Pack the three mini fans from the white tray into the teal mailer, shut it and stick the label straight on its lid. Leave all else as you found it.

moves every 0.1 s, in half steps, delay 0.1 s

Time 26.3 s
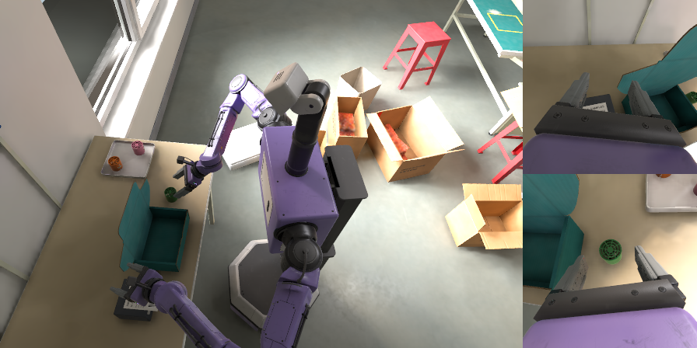C556 R431791431430571488483500599085e498723512 L408759328419545537541500591071e514707257

R462554496
R461548493
R465540494e483530479
R470532495
R476524496
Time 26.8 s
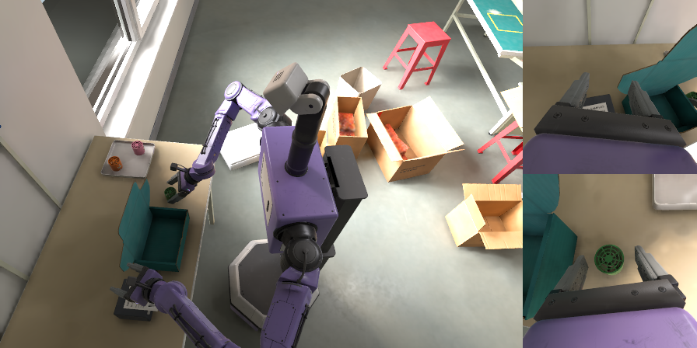C556 R423801430430571488483500599085e494729508 L408759328419545537541500591071e514707257

R484516497
hold
hold
R500498500500500500460
hold
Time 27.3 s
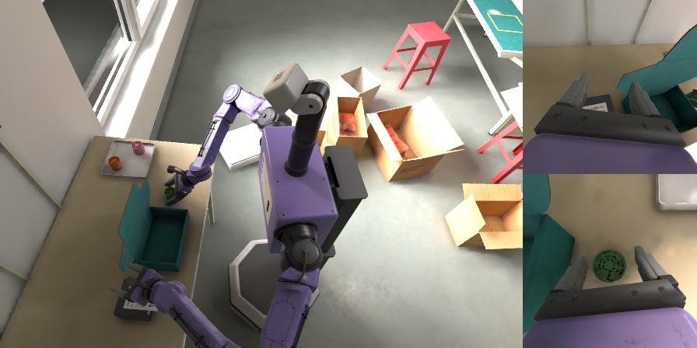C556 R421804429430571488483500599085e492732506 L408759328419545537541500591071e514707257

hold
hold
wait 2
R502472500
R502442500
R500408500
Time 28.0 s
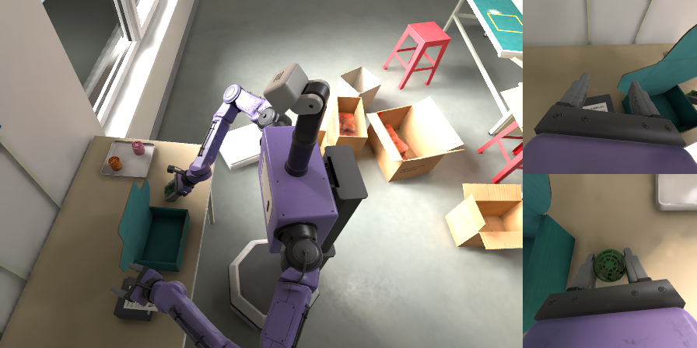C556 R421803430430571488483500599049e493731506 L408759328419545537541500591071e514707257

R501392496
R497394471500502500500
R492412440500504500500
R488446405500508500500e426532437
R484474380500510500500
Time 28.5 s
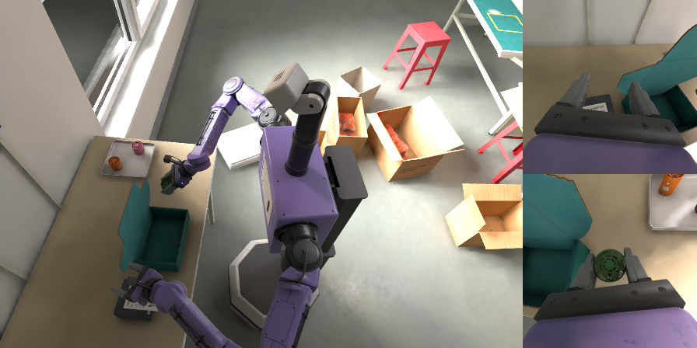C556 R421783426430571489484500599049e491725507 L408759328419545537541500591071e514707257

R482494367500510500500
R483500363500510500500
R483500363500510500500
R485500364500510500500e430526360
R485498364500510502500e443520357
